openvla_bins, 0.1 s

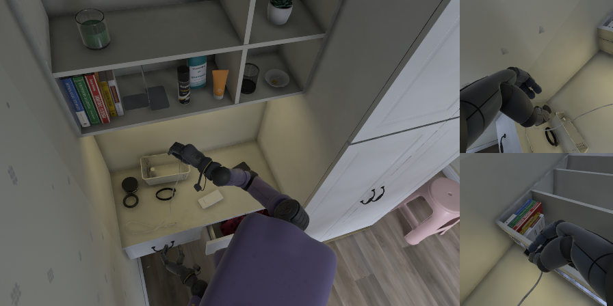R -208 -2 1203, -77 -16 62, -34 -72 -60, 0, tips 18 36 104, 26 50 106, 7 50 106. L -236 396 1334, -14 -70 70, 99 -6 14, 36, tips 17 -15 106, 26 -66 107, 7 -66 107. Camera 1688, 9 -55 -83

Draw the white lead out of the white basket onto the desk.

130 125 146 125 133 130 0 128 128 128 128 128 128 128 128 128 128 128 128 128 128 128 110 128 128 128 128 128 128 128 128 128
